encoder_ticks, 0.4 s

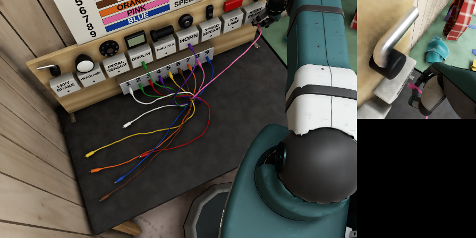R joints 78 83 48 32 64, 245 -675 171, 52 14 -84, -59 -65 -47, 1, tips 18 34 106, 19 55 108, 7 46 62. Torso joints 935. Base. Camera 188 181 990, 21 -39 -90, -92 -39 -4
2932,2993,2599,2407,2774,1,18,34,106,19,55,108,7,46,62,935,0,0,2048

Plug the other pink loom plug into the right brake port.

2929,3004,2576,2419,2776,0,17,38,102,20,45,101,7,46,62,935,0,0,2048
